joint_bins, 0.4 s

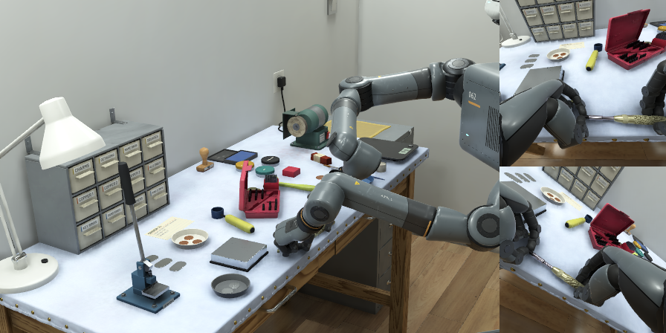R joints 77 35 -77 90 -130 98 -62, 554 -32 17, 3 4 -100, 67 -74 0, 8, tips 16 31 124, 24 56 124, 6 56 124, -14 43 57. L joints 39 21 -24 81 56 -72 16, 645 48 -1, -30 -37 -88, -89 44 12, 0, tips 16 -38 106, 24 -51 108, 6 -45 63, -14 -43 57. Torso joints 549. Camera 1025 1454 760, -18 -92 -35, -98 20 -4

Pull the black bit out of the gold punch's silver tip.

128 129 128 129 128 128 128 0 129 127 128 128 127 127 128 127 127 128 128 128 135 129 131 116 133 128 121 1 127 135 132 128 122 133 128 128 127 128 127 127 128
